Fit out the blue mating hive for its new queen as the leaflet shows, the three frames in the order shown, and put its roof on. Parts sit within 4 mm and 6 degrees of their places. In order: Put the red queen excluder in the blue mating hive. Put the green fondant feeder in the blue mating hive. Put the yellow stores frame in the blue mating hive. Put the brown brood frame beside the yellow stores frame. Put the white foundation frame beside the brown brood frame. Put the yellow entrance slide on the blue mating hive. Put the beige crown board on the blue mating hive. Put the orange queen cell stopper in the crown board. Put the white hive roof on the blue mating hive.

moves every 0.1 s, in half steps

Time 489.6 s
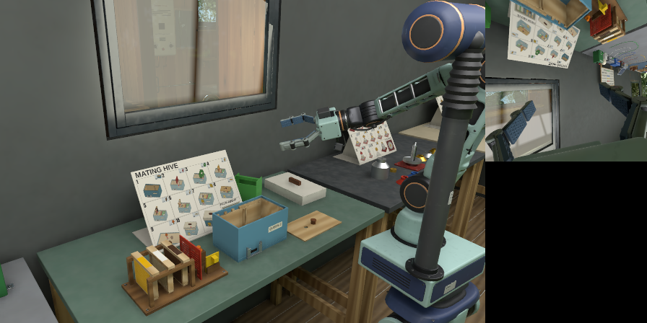C520 R531585541405529514493524403138e648526471

hold
R498500499
R493498496501496498500
R482494490505488497500
R469492484510482495500
R457492476511476494500e484488539
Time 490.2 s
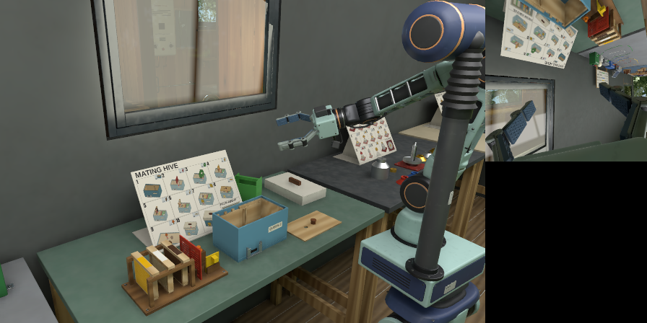C520 R527584539405530508501528404138e646525474

R450494469515470492500e479486551
R444496464520464489500e468488555
R438502459523458486500e456488560
R433510455524452484500e444490565
R432520454527450484500e432494563
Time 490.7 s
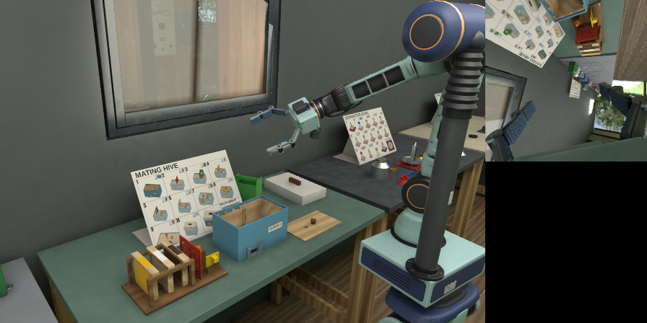C520 R511584528411543481538543418138e636521490

R433532452534448482500
R434544451537446479500
R436556455540446479500e404512544
R438566462542448479500e399520531
R441572464547448477500e395526517
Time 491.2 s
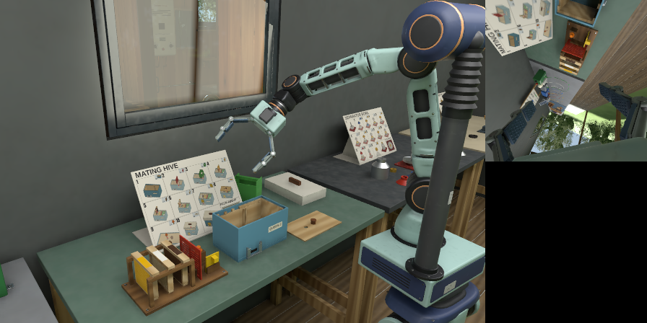C520 R494598516438569462579552467138e611524503

R444574473548450478500e394532506
R445574478548452478500e396538492
R445572481552454479500e399546482
R445564484553458482500e409548471
R445552487550464485500
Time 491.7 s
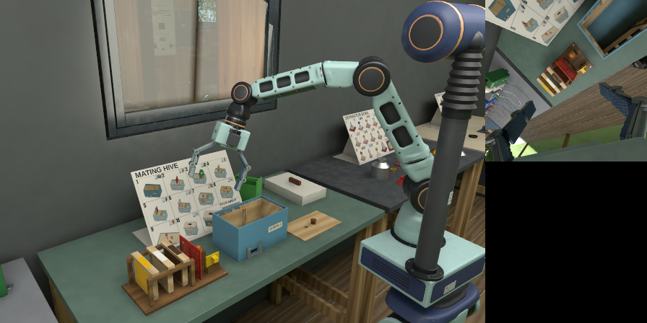C520 R478617510470593481589535528138e583535500

R445542487549466490500
R449534485548470491500
R453524483542474494500
R458516485535478496500
R466510487528484498500
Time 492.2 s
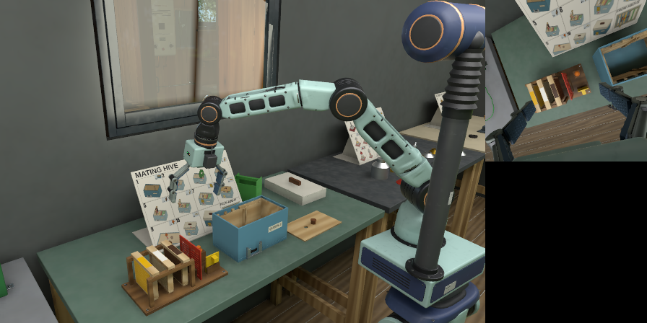C520 R465625506479597513579509561138e566548489

R474504488524488500500
R482502490516492500500
R490502494508496499500
hold
hold
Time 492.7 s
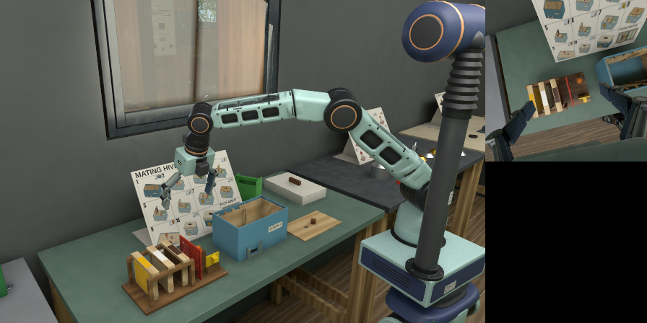C520 R460626504479595525575499567138e563553484

hold
R502514501499500502460
R500534500499500502460
R500562500500500500460
R500582500502498501460
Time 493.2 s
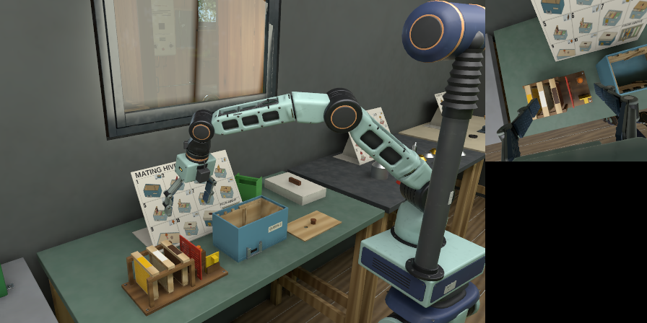C520 R460633504478595524575500567116e562554484

R500584500502498501460
R503572500500500500460
R501554498500500500460
R498532499499500502460
R500514500499500502472
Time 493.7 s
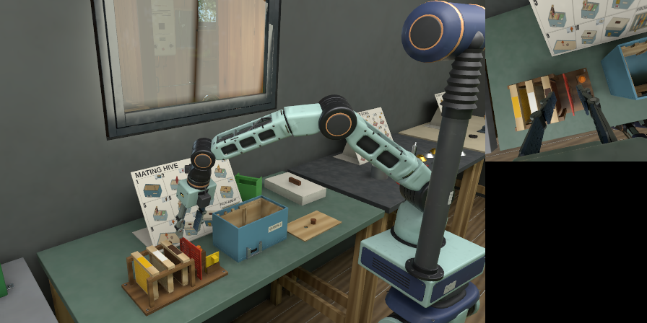C520 R460651504478594524574500567044e559557482

hold
hold
hold
hold
R503514500
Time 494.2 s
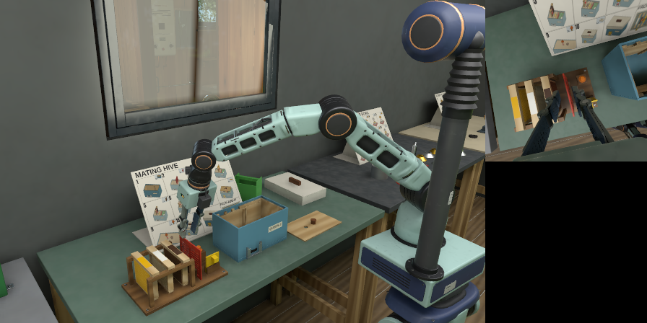C520 R460651504477594524574501567030e559557482

R504530498501500498500
R504542498
R501546498
R501540498
R501528498
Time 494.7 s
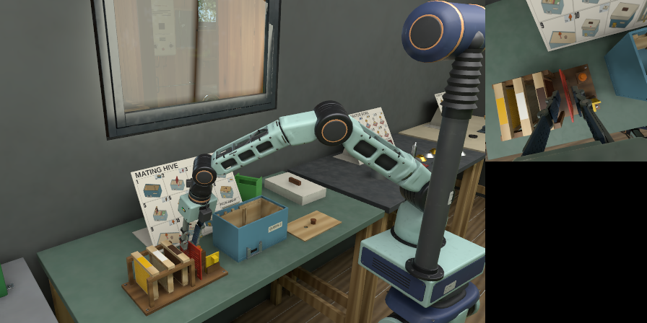C520 R461662503478594525574500567030e557561481

R500514500
hold
hold
R500500500500500500470
hold
hold
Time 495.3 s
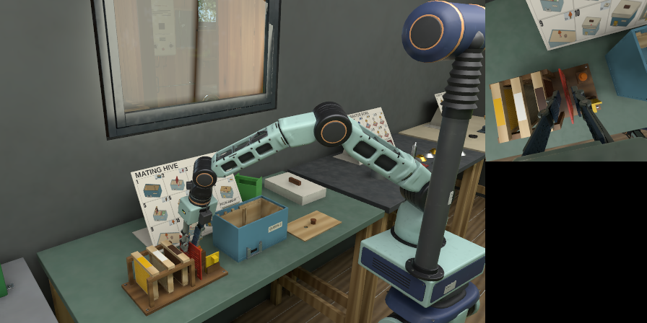C520 R461663503478594525574500567024e556562481

hold
hold
hold
hold
hold
R500488500
